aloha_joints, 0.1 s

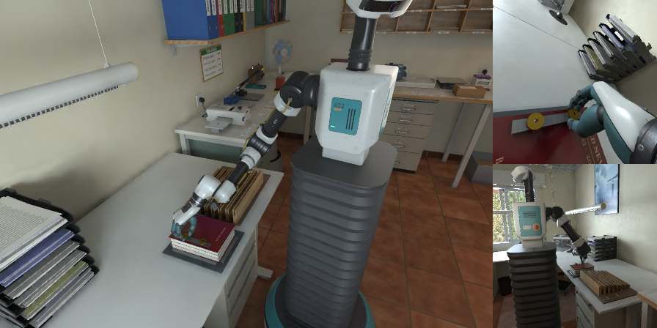R joints -17 34 97 2 -43 46, 381 -459 93, 11 -5 -99, 89 -44 12, 16, tips 12 29 124, 25 57 125, 5 62 125, -10 43 56, -22 41 51. Torso joints 439. Base. Camera 882 179 864, -71 -48 -51, -54 84 -4
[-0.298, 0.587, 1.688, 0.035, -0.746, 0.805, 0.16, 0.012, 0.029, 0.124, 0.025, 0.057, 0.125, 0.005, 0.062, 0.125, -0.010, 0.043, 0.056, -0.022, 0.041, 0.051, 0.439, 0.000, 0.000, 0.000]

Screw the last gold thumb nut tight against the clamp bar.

[-0.284, 0.566, 1.685, -0.015, -0.785, 0.865, 0.01, 0.019, 0.055, 0.115, 0.022, 0.047, 0.121, 0.005, 0.048, 0.119, -0.010, 0.043, 0.056, -0.022, 0.042, 0.051, 0.439, 0.000, 0.000, 0.000]
